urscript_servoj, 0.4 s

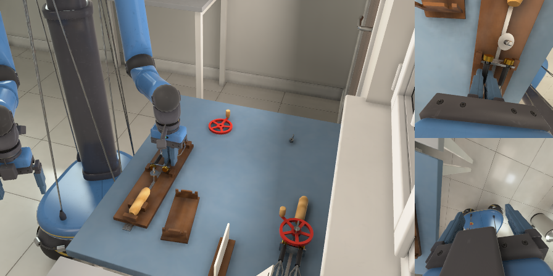R joints -11 29 80 0 -109 11, 588 -113 859, 0 0 -100, 0 -100 0, 94. L joints 10 8 100 0 -108 140, 472 287 799, -1 0 -100, -49 -87 0, 11. Torso joints 652. Camera 1436 212 1631, -77 15 -61, 19 98 0
servoj([-0.2003, 0.4985, 1.4000, -0.0001, -1.8987, 0.2002]) # right
rq_move(0) # right
servoj([0.1767, 0.1398, 1.7371, -0.0061, -1.8873, 2.4506]) # left
rq_move(226) # left
set_torso([0.652])

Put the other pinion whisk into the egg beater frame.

servoj([0.1790, 0.1369, 1.7395, -0.0020, -1.8817, 2.4498]) # left
rq_move(186) # left
